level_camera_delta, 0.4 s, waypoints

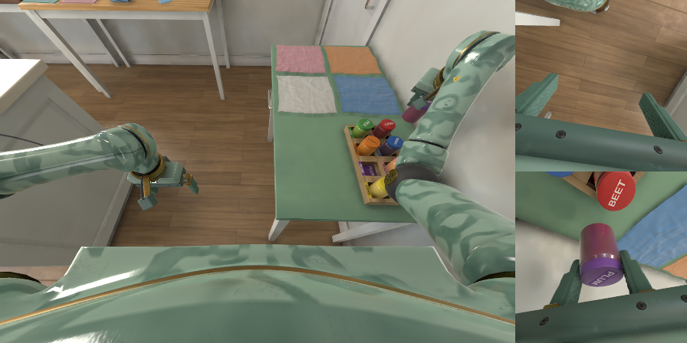R 519 383 439, 33 89 33, -71 0 70, 48. L -242 469 190, 0 100 0, -100 0 -1, 110. Base. Head 0 62. Camera 1353, 0 88 47, 100 0 0

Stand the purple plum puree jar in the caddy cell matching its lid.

R394501378500498500490 L500500500500500500500
